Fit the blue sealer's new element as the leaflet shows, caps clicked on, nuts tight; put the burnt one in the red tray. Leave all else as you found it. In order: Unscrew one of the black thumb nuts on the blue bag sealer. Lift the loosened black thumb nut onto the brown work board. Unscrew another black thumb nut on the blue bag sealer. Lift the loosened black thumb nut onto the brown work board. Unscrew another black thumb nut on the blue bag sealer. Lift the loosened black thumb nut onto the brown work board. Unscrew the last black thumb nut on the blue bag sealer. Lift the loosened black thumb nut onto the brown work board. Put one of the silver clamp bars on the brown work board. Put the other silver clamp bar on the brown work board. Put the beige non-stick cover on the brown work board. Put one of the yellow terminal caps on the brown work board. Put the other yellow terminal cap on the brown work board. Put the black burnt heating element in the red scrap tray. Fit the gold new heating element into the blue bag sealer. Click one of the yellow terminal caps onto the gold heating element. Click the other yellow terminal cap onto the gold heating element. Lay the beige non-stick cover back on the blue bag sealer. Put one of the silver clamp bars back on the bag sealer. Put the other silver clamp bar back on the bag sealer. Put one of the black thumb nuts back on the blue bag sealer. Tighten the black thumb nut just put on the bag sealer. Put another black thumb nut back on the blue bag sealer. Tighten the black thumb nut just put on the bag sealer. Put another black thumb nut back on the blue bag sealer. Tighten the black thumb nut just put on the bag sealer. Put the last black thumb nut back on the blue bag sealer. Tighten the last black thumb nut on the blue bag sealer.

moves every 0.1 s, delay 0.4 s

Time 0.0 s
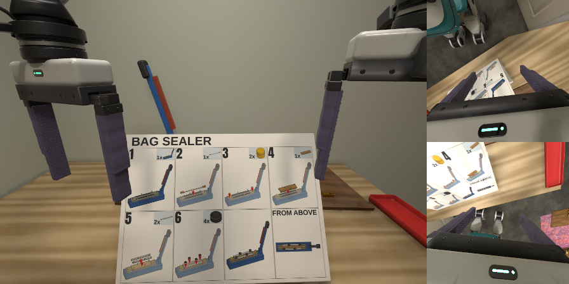C519 R554536304500600500592500460128e592503249 L453543313500600500408500540128e394495272 E524519

hold
R500498500 L500498500
R500494500e500494500 L500494500e500494500
R500489500e501488500 L500489500e500488500
R500484500e501483500 L500484500e499483500
R500480500e500480500 L500480500e500480500
R500475500e498478500 L500475500e501478500
R500474500e497477500 L500474500e502478499
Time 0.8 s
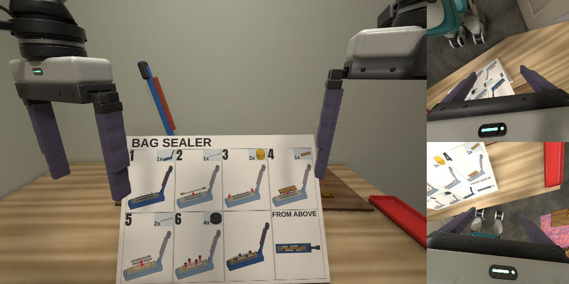C519 R554536304500600500592500460128e592504249 L453542313500600500408500540128e394496272 E524519

R500478500e499479500 L500478500e501479499
R500480500e500480500 L500480500e500480500
R500480500e500480500 L500480500e500480500
R500481500e501481500 L500481500e500480500
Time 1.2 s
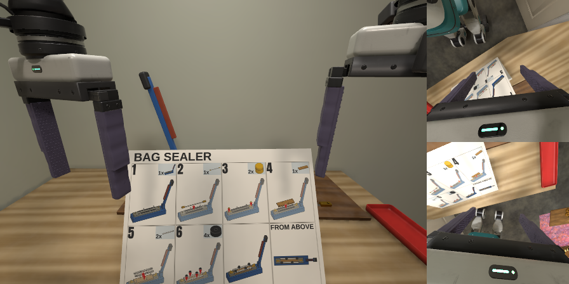C519 R554535304500600500592500460128e591504249 L453541313500600500408500540128e394496272 E524519

R500481500e501480500 L500481500e500480500
R500480500e500480500 L500480500e500480500
R500480500e500480500 L500481500e499481500
R500481500e500480500 L500481500e500481500
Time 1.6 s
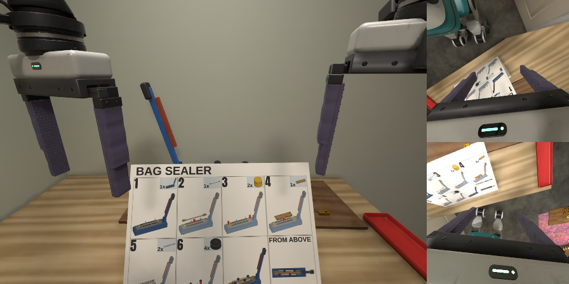C519 R554534304500600500592500460128e591503249 L453541313500600500408500540128e394496271 E524519

R500481500e500481500 L500480500e500480500
R500481500e500481500 L500480500e500480500
R500480500e500480500 L500480500e500480500
R500480500e500480500 L500481500e500480500
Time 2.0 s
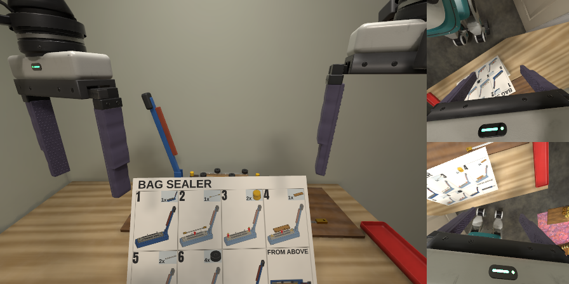C519 R554535304500600500592500460128e591503249 L453541313500600500408500540128e394496271 E524519

R500480500e500480500 L500481500e500480500
R500481500e500480500 L500480500e500480500
R500482500e501481500 L500482500e499481500
R500485500e503482500 L500486500e498482501
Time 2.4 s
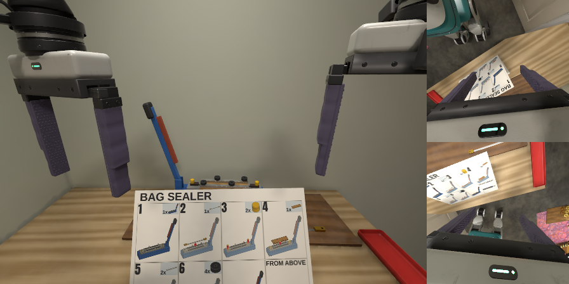C519 R554535304500600500592500460128e591502249 L453541313500600500408500540128e394495271 E524519

R500491500e503487500 L500491500e498488501
L500496500
hold
hold
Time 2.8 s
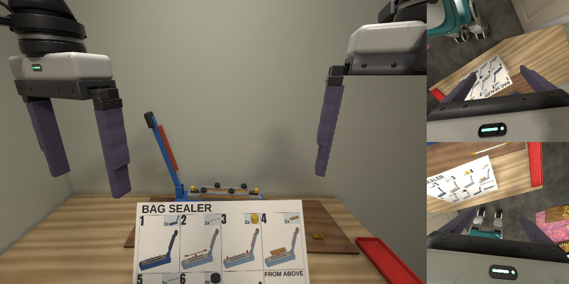C519 R554535304500600500592500460128e591503249 L453542313500600500408500540128e394496271 E524519

hold
R500499500
B501500494
B503500485
